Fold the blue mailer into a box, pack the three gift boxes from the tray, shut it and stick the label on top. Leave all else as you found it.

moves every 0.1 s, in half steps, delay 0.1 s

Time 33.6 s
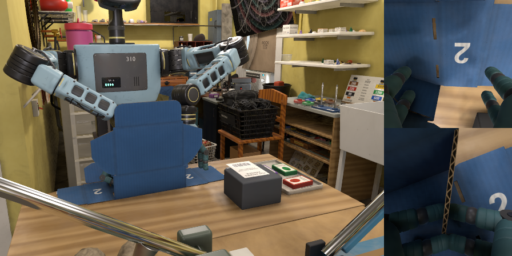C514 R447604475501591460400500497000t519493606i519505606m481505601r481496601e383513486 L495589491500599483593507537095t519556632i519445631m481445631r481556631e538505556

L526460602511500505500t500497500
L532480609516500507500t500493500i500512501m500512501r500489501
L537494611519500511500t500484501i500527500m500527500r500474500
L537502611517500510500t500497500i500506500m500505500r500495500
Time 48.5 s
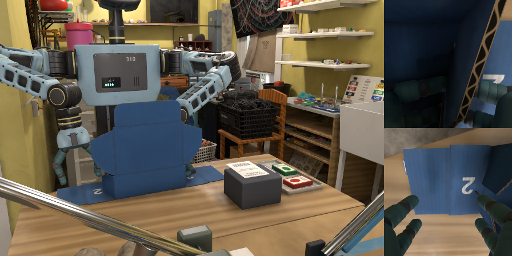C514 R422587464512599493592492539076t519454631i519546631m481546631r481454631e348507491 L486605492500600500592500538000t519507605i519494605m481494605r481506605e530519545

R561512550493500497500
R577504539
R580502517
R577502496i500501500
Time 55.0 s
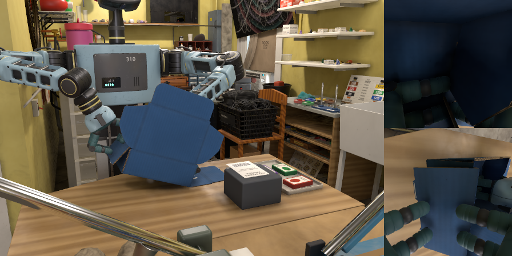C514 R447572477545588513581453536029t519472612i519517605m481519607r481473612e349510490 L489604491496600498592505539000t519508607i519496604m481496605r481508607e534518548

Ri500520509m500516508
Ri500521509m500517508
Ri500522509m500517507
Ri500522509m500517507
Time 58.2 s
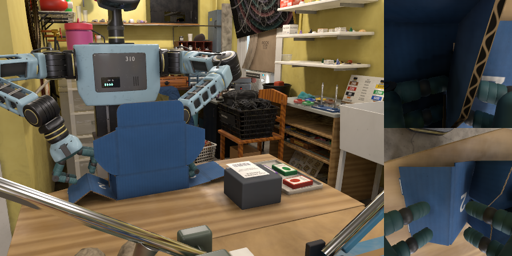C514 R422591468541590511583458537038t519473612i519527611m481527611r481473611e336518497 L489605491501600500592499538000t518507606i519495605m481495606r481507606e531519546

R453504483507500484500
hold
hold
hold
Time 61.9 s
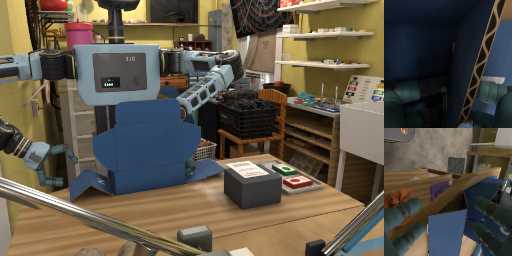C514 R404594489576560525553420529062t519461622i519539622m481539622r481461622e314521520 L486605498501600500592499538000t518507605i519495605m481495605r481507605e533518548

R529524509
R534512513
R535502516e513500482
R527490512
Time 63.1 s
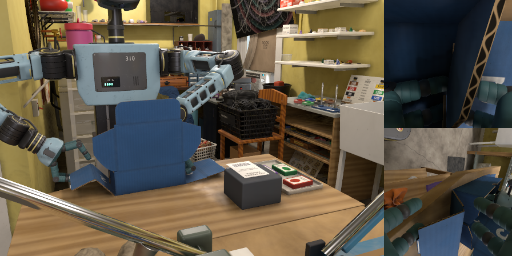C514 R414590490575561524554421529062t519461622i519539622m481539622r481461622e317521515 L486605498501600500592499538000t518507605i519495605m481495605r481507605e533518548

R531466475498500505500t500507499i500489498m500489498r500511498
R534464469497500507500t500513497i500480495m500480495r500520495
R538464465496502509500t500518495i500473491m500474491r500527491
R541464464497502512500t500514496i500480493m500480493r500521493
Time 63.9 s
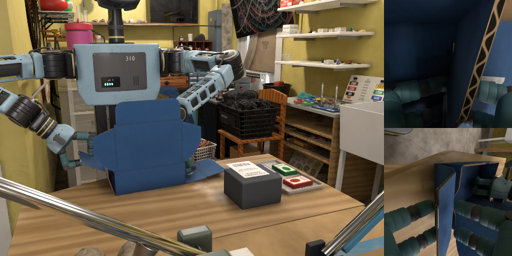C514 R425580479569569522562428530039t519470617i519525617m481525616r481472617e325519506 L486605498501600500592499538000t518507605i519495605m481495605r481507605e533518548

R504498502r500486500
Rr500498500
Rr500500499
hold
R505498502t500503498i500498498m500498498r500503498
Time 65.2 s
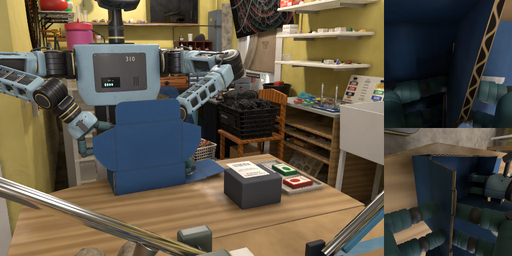C514 R439573481559579518572439533018t519480611i519514609m481514609r481485609e335513497 L486605498501600500592499538000t518507605i519495605m481495605r481507605e533517548

R562510524488502525500i500510502m500510502r500482502
R555520523487502529500i500503501m500503501r500492501
R546528519486502531500t500499500r500498500
R539534516486502531500r500500499
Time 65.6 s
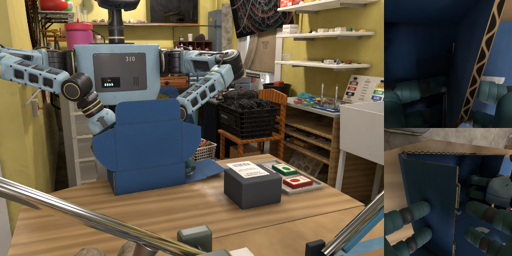C514 R448575485546588512581453536039t519473612i519528612m481528612r481472612e348507491 L486605498501600500592499538000t518507605i519495605m481495605r481507605e533517548

R529538513487502529500
R522538510488502527500t500503498i500497498m500498498r500503498
R513528506492502518500r500503498
R505518502495502511500t500503498m500498497r500503498
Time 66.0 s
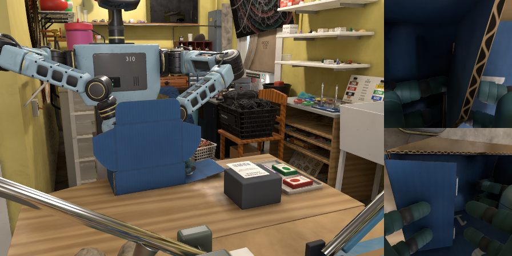C514 R453582486530595505588471538035t519475610i519526611m481526611r481474610e365503487 L486605498501600500592499538000t518507605i519495605m481495605r481507605e533517548

R500510500t500502499i500498498m500498498r500503499
R497508501i500499499r500501499
R498508499499500502500t500505498i500493497m500493497r500507497
R498506499t500509496i500487493m500487493r500512493
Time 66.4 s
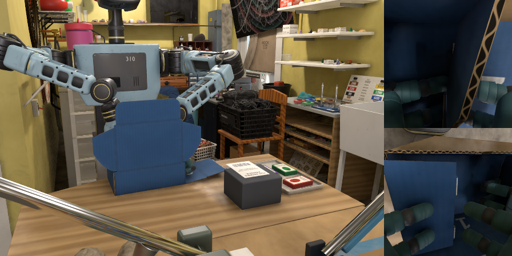C514 R452583486528596504589473538031t519477608i519524610m481525609r481476609e366503487 L486605498501600500592499538000t518507605i519495605m481495605r481507605e533517548

R498506499499500502500t500513492i500481487m500481487r500519487
R496504500499500502500t500516489i500479482m500479483r500521483
R496504500t500515489i500483487m500483487r500517487
R496504500499500502500t500513492i500489494m500488494r500512494
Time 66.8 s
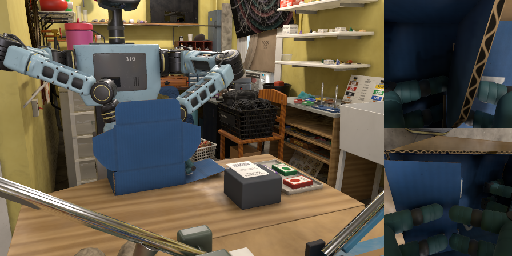C514 R452584486527596503589474538000t519490605i519506600m481506601r481494600e366503487 L486605498501600500592499538000t518507605i519495605m481495605r481507605e533517548

R496504498t500494505i500510510m500508509r500491509
R496504498i500511510m500510509r500490509
R495502498499500502500t500492505r500490507
R495502498
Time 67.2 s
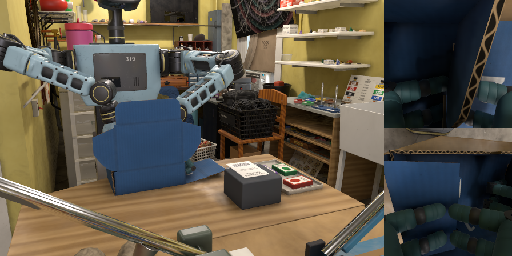C514 R451585486526596503589475538006t519489608i519510607m481511607r481489607e366503487 L486605498501600500592499538000t518507605i519495605m481495605r481507605e533517548

Rt500497502m500502501
hold
Rt500498501
Rt500498501m500499500r500501500
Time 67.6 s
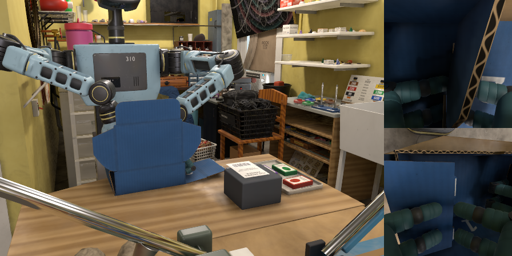C514 R450585485525597503589475538012t519486609i519514609m481515609r481485609e365503487 L486605498501600500592499538000t518507605i519495605m481495605r481507605e533517548

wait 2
Rt500499501
R500502500498500504500t500505500i500495500m500495500r500504500
R498504499496502509500
R496504498496502514500t500505500i500495500m500495500r500505500
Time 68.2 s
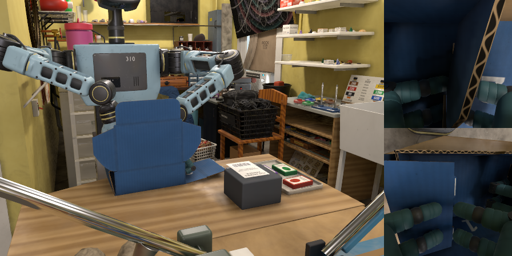C514 R450585485524597503589476538009t519487609i519512609m481512609r481487609e366503487 L486605498501600500592499538000t518507605i519495605m481495605r481507605e533517548

R495504498495502515500t500505500i500495500m500495500r500505500
R495504498494500517500t500505500i500495500m500495500
R492504498494500517500t500504501i500495500m500495500r500504501
R494504499492500523500t500500501i500499499m500499499r500501500
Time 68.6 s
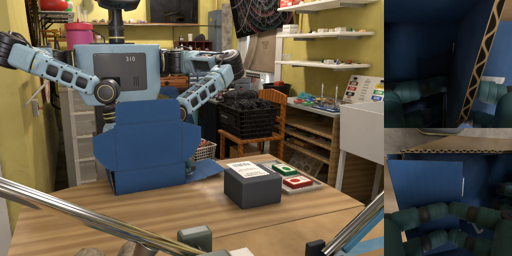C514 R449586484516599500591485538000t519494609i519507610m481507609r481492609e369502487 L486605498501600500592499538000t518507605i519495605m481495605r481507605e533517548

R494504499487502534500t500502499i500496497m500497498r500504498e566478506
R496504500483504543500t500503497i500494495m500495496r500506496
R496504498480504548500
R498504499481502542500
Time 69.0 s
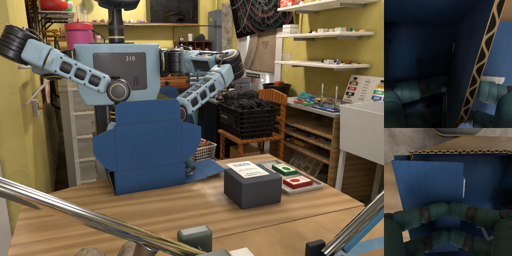C514 R447586484497600493593506537000t519494608i519506609m481506609r481494609e378499487 L486605498501600500592499538000t518507605i519495605m481495605r481507605e533517548

hold
R500500500494500513500i500495497
hold
hold
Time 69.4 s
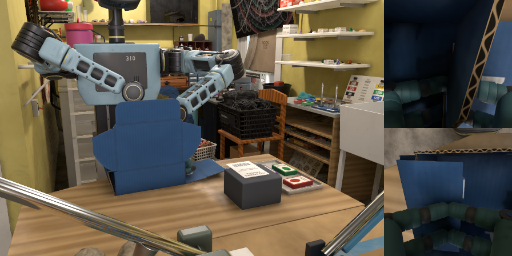C514 R447587484482597487591522536000t519494608i519506608m481506609r481494609e389497489 L486605498501600500592499538000t518507605i519495605m481495605r481507605e533517548

hold
Rt500502499i500497498m500497498r500502498
Rt500501500i500498499m500498499r500501499
R499502502
Rt500500499i500498499
hold
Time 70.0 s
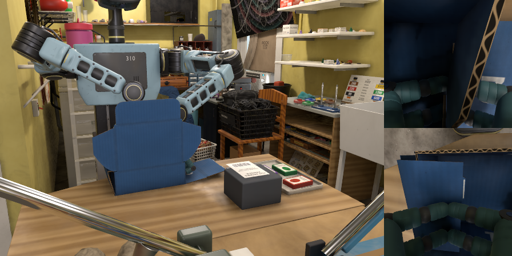C514 R446587484481597487591522536000t519494609i519506609m481506609r481493609e389497489 L486605498501600500592499538000t518507605i519495605m481495605r481507605e533517548

Rm500498498
Ri500499499
hold
Rm500499499
R500500500501500498500t500501500r500501499
R498498499502500492500t500493505i500506505m500506504r500494504
R496494498504500486500t500478511i500522511m500521510r500479510
R493492497506500483500t500470512i500532513m500532512r500469512
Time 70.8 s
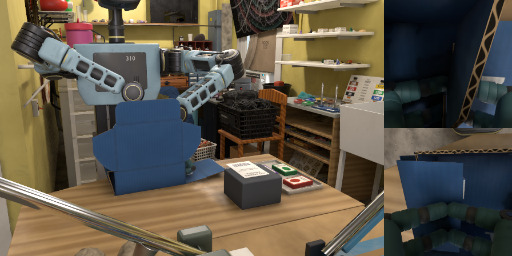C514 R446587484483598487591521536000t519492609i519507609m481507609r481492609e388497489 L486605498501600500592499538000t518507605i519495605m481495605r481507605e533517548

R492490498506498481500t500472508i500533510m500529509r500472509
R490492498506498483500t500476505i500522505m500519505r500482505
R491496496504498486500t500483503i500509502
R491496496504500491500i500502500
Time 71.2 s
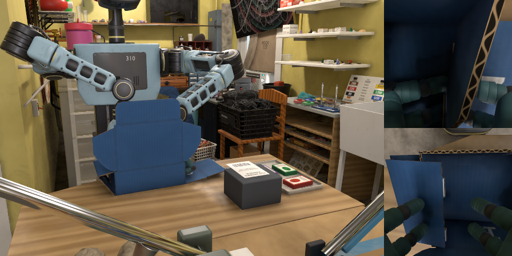C514 R445585483494599491592509537066t519458622i519540622m481538621r481462621e379497488 L486605498501600500592499538000t518507605i519495605m481495605r481507605e533517548

R493498497503500493500i500499500m500501500
R494500499503500493500t500499500i500498500
R495500498t500502499
R495500498502500495500t500504499i500499500
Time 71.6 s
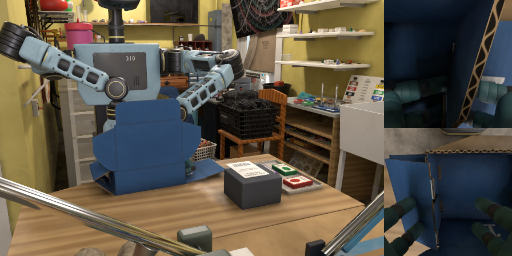C514 R444585483498600492593504537071t519453623i519540622m481539622r481460622e376497488 L486605498501600500592499538000t518507605i519495605m481495605r481507605e533517548

R495500498502500495500t500505499r500501500
R494500499502500495500t500505499
R494500499502500495500t500505500
R496498500502500495500t500504500
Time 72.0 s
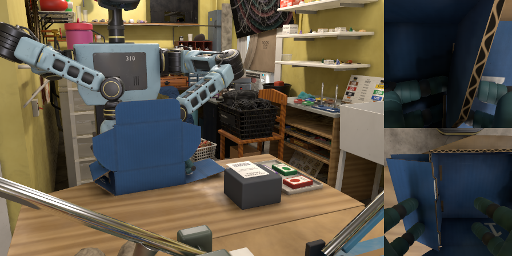C514 R443584482501600493593502537066t519457622i519539622m481539622r481461622e373497488 L486605498501600500592499538000t518507605i519495605m481495605r481507605e533517548

R496498498503500493500t500504500
R496498498503500493500
R494498499505498489500t500503500
R494500499506498481500
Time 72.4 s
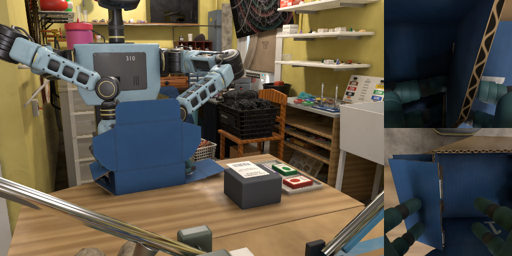C514 R442584482504600495593498537063t519461622i519539622m481539622r481461622e370498488 L486605498501600500592499538000t518507605i519495605m481495605r481507605e533517548

R492502498511498470500
R491504496515498463500
R491506496517498457500
R496512498518496456500
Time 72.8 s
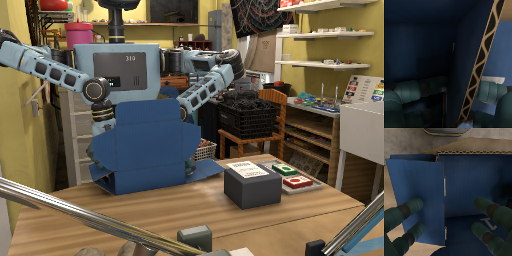C514 R441584482521598502590480538061t519462621i519539622m481539622r481461622e357502489 L486605498501600500592499538000t518507605i519495605m481495605r481507605e533517548

R502520501519496454500t500499501
R510530502518498456500
R515540505517498457500t500498503
R521546507513500466500t500497504r500499501
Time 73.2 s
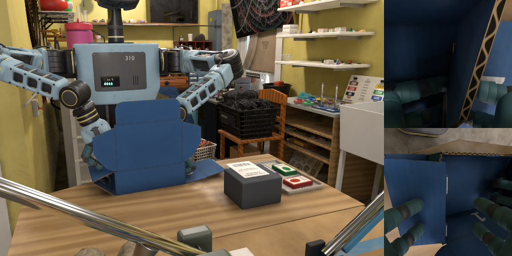C514 R440583481540591511583459537059t519464619i519539622m481539622r481462621e348507491 L486605499501600500592499538000t518507605i519495605m481495605r481507605e533517548

R505502498499500502500t500496503i500498497m500498498r500499500 L505502498
R509500500497500507500
R511500501t500492504i500499498r500495501
Rt500493503r500498500
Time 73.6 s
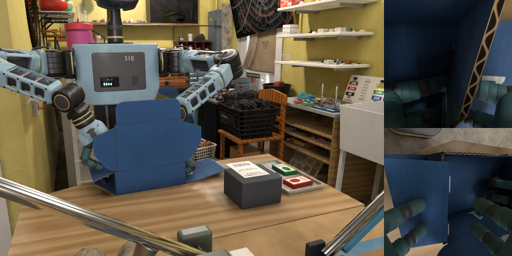C514 R440583481542590513582456537057t519465620i519538620m481538620r481463620e347509491 L487605498501600500592499538000t518507606i519495606m481495605r481507606e534517548

hold
hold
Rt500498501r500501500
Rt499499500
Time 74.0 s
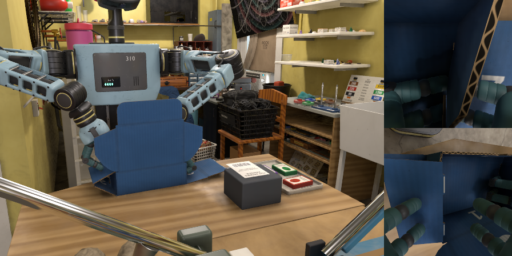C514 R440582481543589513582456537061t519460621i519538620m481537620r481462620e347509491 L487605498502600500592499538000t518507606i519495606m481495605r481507606e533517548

R502500501t499499500m500501500r500501500 L501508503
R501482498500500496500r500499500 L499516502
R500462496499502493500t500502501i500498500m500498500r500502500 L499520502
R496446494500500491500t501506499i500494499m500494499r500506499
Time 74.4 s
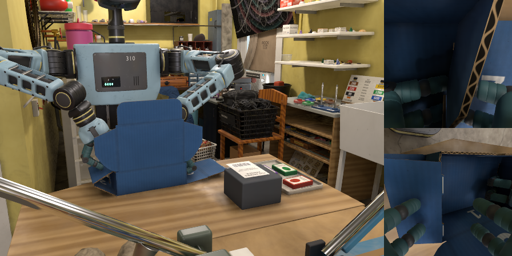C514 R440580480545589512581454536062t518460621i519537620m481538620r481462620e345508492 L487605498501600500592499538000t518507606i519495606m481495605r481507606e533517548

R492438494501500489500t501510499i500489498m500489498r500511498 L501520503
R490432493502500490500t500510498i500487497m500487497r500513497
R492436494504500491500t500499498i500504500m500503500r500497500
R495456496r500493500 L499520502500500500500
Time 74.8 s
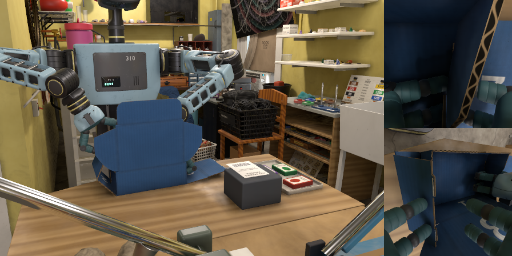C514 R439570480549586512579450536042t519469620i519527618m481527618r481472618e341507494 L487605498501600500592499538000t518507606i519495605m481495605r481507606e533517548

Ri500509501m500509501
Rr500495500
hold
hold
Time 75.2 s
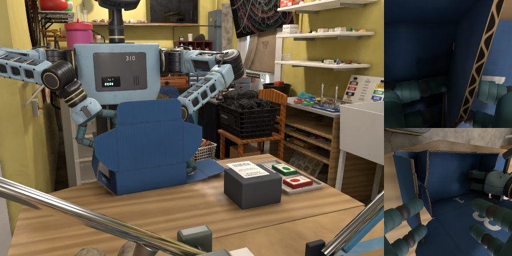C514 R439566479550585514578448536056t519464619i519536619m481536619r481464619e339506495 L487605498501600500592499538000t518507605i519495605m481495605r481507606e533517548

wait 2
R498500499
hold
R499500497
hold
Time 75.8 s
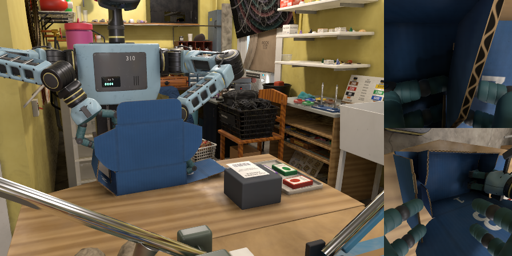C514 R438566479551585514578448536057t519464619i519536619m481536619r481464619e339506495 L487605498501600500592499538000t518507605i519495605m481495605r481507606e533517548

hold
hold
R492506498505500489500t500497504i500504505m500504505r500496505
R484512497509498480500t500488512i500513512m500513512r500487512
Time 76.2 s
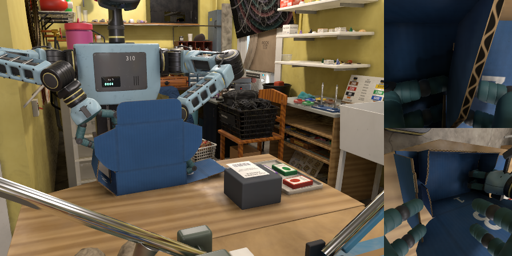C514 R438566479551585514578448536057t519463619i519536619m481536619r481464619e339506495 L487605498501600500592499538000t518507605i519495605m481495605r481507606e533517548

R477518494511498470500t500490512i500513512m500513512r500487512
R473518492512498468500t500493508i500510508m500510508r500489509
R473518492513498466500t500496502r500496503
R475518493515498467500
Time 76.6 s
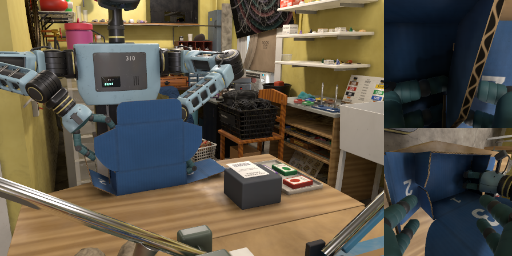C514 R435568478563575519568434533081t519453631i519549631m481549631r481450631e333512499 L487605498501600500592499538000t518507605i519495605m481495605r481507606e533517548

R475520493515498467500
R477524492515498467500
R479532493514498465500
R483542494514498465500
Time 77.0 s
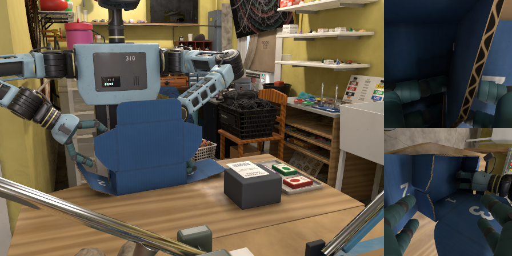C514 R431571478576560526553420527084t519450631i519550631m481550631r481450631e328518503 L487605498501600500592499538000t518507605i519495605m481495605r481507606e533517548

R494552499514498465500
R509554504512500468500
R528532511
R544506518502500495500t500506500i500495500m500495500r500505500
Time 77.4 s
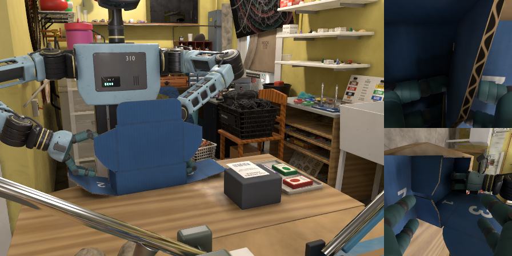C514 R431579478586541531536409521084t519450631i519550631m481550631r481450631e328525504 L487605498501600500592499538000t518507605i519495605m481495605r481507606e533517548

R553492520497500507500e523488480
R554494520493500516500t500506499i500495500r500505500
R542506515490502522500t500503497i500495497m500495497r500505497
R527514508490502522500t500505500i500493500m500493500r500507500
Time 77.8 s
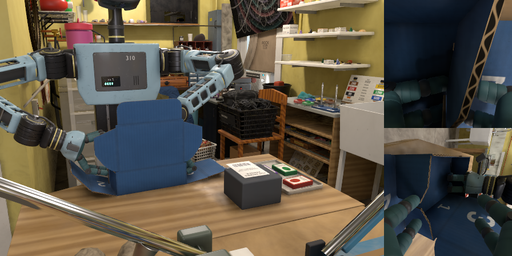C514 R439579481584545530540411523073t519456630i519546631m481546631r481455631e332525501 L487605498501600500592499538000t518507605i519495605m481495605r481507606e533517548

R516520503489502524500t500517497i500475498m500475498r500525498
R513522501489502524500t500523493i500465494m500465494r500535494
R515528505488502532500t500515495i500476497m500476497r500524497
R515530505486504535500t500501497i500495500m500495500r500505499
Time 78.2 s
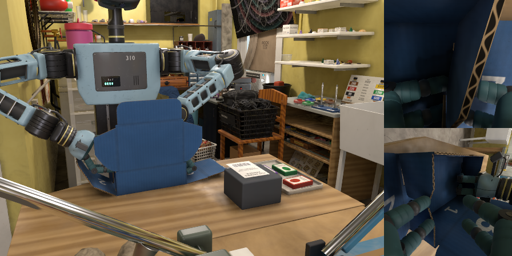C514 R442582482577558526551419527030t519475626i519521628m481521629r481479629e335522497 L487605498501600500592499538000t518507605i519495605m481495605r481507606e533517548

R512522503489502530500t500491500i500513502m500513502r500488501
R506512501493502516500t500488500i500518502m500519502r500482501
Rt500492500m500514501
Rt500497500i500506500m500506500r500494500
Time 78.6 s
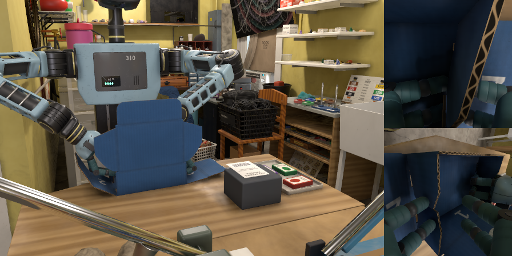C514 R443586482568570522563429531045t519467624i519528629m481529630r481472629e341516494 L487605498501600500592499538000t518507605i519495605m481495605r481507605e533517548

Rt500493500i500510495m500510495r500490496
Rt500499500i500503500m500503500r500497500
Rt500504499i500495499m500495499r500505499
Rt500509498i500488499m500488499r500512498
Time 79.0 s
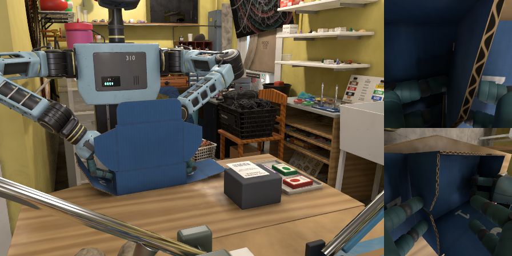C514 R443586482568570521563429531055t519464624i519535628m481535628r481465627e341516494 L487605498501600500592499538000t518507605i519495605m481495605r481507605e533517548

Rt500504499i500494499m500494499r500506499
Rt500498500i500503500m500502500r500498500
Ri500506500m500505500r500495500
R502488501499500502500t500498499i500504500m500504500r500497500
